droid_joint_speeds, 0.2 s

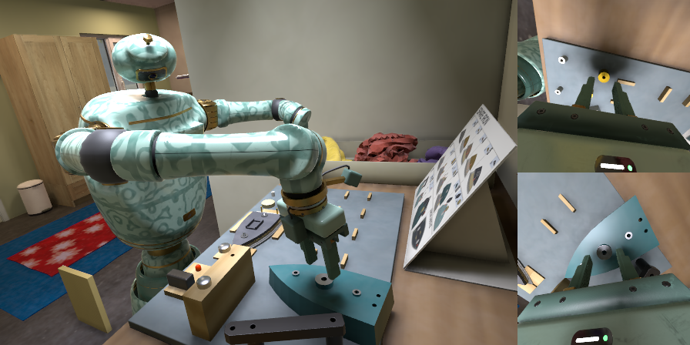R joints 110 28 -104 54 -100 92 -64, 681 -240 905, 8 15 -99, 87 -50 0, 44. L joints 94 54 -84 115 121 -112 6, 471 240 868, 0 0 -100, 100 -2 0, 33. Torso joints 226. Base. Camera 824 -659 1226, -48 82 -31, 88 46 -13

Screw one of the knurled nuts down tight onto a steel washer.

[0.00, 0.00, 0.00, -0.01, 0.00, 0.00, -0.01, 0.60, -0.02, 0.01, 0.00, -0.02, -0.02, 0.02, -0.01, 0.70, 0.000, 0.000, 0.000, 0.00]
